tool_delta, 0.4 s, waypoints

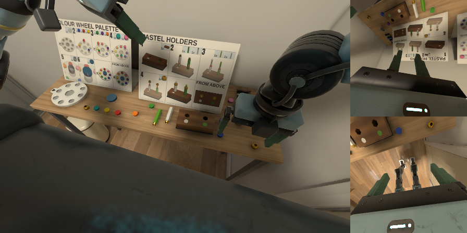R 179 321 164, 0 100 0, 95 0 -30, 110. L -94 151 337, 44 83 34, -68 6 73, 34. Base. Head 17 55. Camera 537, 0 82 57, 100 0 0

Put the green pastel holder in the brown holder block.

R500500500 L575479618455517489500
